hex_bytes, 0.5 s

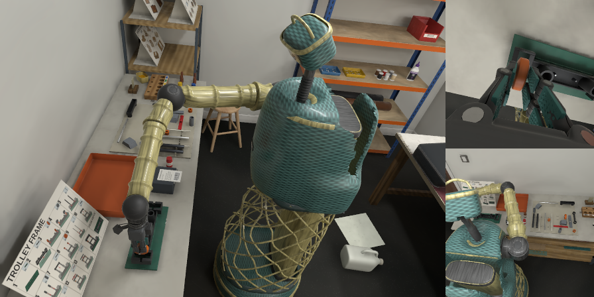R -208 1090 653, 0 100 0, 2 0 100, 21. Base. Camera 1223, 7 65 75, 99 -10 0

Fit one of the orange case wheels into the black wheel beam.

7FB7F880F800800800E9B800800800
